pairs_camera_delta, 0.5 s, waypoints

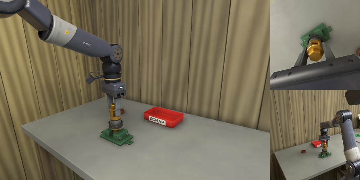R -82 84 668, 2 97 25, -59 -19 79, 44. Base. Camera 374, -3 -96 -27

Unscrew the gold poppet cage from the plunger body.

position x=+3 y=-2 z=+1 rotation rx=-1.6 ry=-62.2 rz=-16.6 grip=-6 | base forward=+0 left=+0 turn_left=+0.0
